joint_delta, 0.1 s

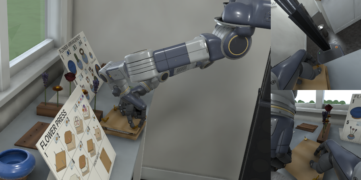R joints 49 40 -106 91 28 -31 63, 450 29 56, -9 57 -82, 98 17 2, 10, tips 20 28 123, 17 62 123, 7 44 73, -10 41 65, -21 39 58. L joints 28 72 -110 69 113 -84 -123, 388 124 65, 0 0 -100, 94 33 0, 2, tips 22 -38 123, 15 -66 126, 7 -43 73, -10 -41 64, -21 -40 59. Torso joints 656. Base. Camera 73 1392 730, 23 -90 -37, -96 -28 9

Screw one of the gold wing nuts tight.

R492496499485499498499511t496494501i498509502m500500500r500500499l500500499 L461505496477487466434499t493502501i501506498m500500499l500500500 T498 B500500500
